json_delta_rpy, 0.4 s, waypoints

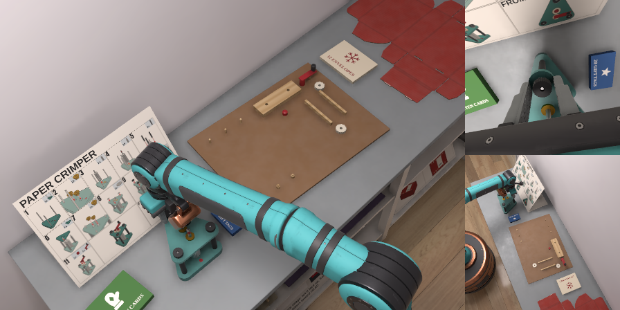R 595 365 136, 0 0 -100, 38 -92 0, 33. Camera -152 376 1403, 55 -14 -82, -34 -94 -7

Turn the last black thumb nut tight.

{"arm": {"position": {"x": 0.5, "y": -0.1, "z": 0.2}, "rotation": {"roll": -0.1, "pitch": 0.1, "yaw": -25.9}, "grip": 0.19}}
